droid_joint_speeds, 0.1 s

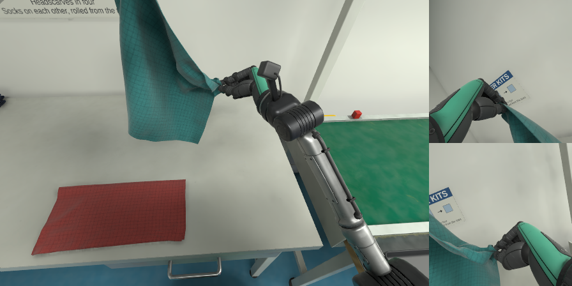R joints 18 20 -17 124 11 -49 75, 562 -79 1060, 54 73 -42, 84 -46 28, 0, tips 15 38 124, 22 51 126, 2 47 126, -13 47 121, -28 49 109. L joints 94 29 -60 110 10 -102 62, 579 102 1293, 70 21 -68, -66 -19 -73, 0, tips 15 -46 125, 22 -53 127, 3 -46 125, -12 -47 121, -27 -49 110. Torso joints 266. Base. Head -6 41. Camera 127 -8 1319, 68 -7 -73, -10 -100 1

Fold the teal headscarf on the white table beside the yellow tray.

[-0.23, -0.28, 0.00, -0.19, 0.00, 0.50, 0.19, 1.00, 0.000, 0.000, 0.000, 0.000, 0.000, 0.000, 0.000, 0.000, 0.000, 0.000, 0.000, 0.000, 0.000, 0.000, 0.000, 0.12, -0.27, -0.14, -0.24, -0.22, -0.15, 0.07, 1.00, 0.000, 0.000, 0.000, 0.000, 0.000, 0.000, 0.000, 0.000, 0.000, 0.000, 0.000, 0.000, 0.000, 0.000, 0.000, 0.000, 0.000, 0.000, 0.00, 0.00, 0.00]
